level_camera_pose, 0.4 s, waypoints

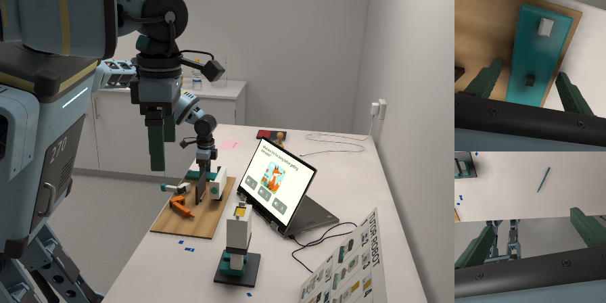R -99 266 647, 0 100 0, -2 0 -100, 110. L -75 736 1510, -1 100 1, 18 0 98, 79. Base. Camera 757, 1 39 92, 100 -1 0
R475567412500600500498500400110 L481684628499600501518500598079 B500500500

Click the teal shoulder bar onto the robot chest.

R475566412500600500498500400110 L481684627499600501518499598043
